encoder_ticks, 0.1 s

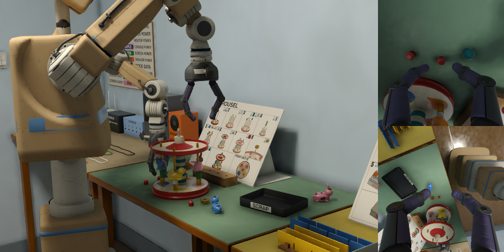R joints 135 6 -119 99 -59 40 5, 370 -109 1111, 0 0 -100, -100 4 0, 37, tips 0 -27 145, 0 27 146. L joints 88 56 -122 95 -56 -4 -11, 347 419 822, 0 0 -100, 76 65 0, 41, tips 0 29 146, 0 -29 146. Torso joints 550. Base. Camera -39 -1503 1356, 25 95 -18, 96 -26 -3
3587,2118,693,3174,1372,2504,2100,37,0,-27,145,0,27,146,3052,2685,662,3128,1409,2002,1919,41,0,29,146,0,-29,146,550,0,0,2048

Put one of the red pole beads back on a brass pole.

3587,2118,693,3174,1372,2504,2100,38,0,-27,146,0,28,146,3015,2671,660,3097,1443,1995,1905,33,0,24,146,0,-25,146,550,0,0,2048
